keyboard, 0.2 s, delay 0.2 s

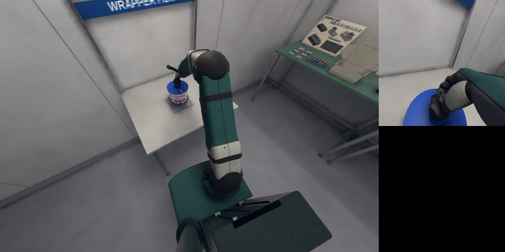R -91 566 770, -45 88 15, 29 -1 96, 0, tips 23 56 112, 22 65 124, 3 71 124. Base. Camera 782, 0 83 55, 100 0 0

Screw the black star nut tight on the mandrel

> a7 f2 w6 q2 l1 thumb -1 -5 2 index 0 5 2 middle 0 3 0
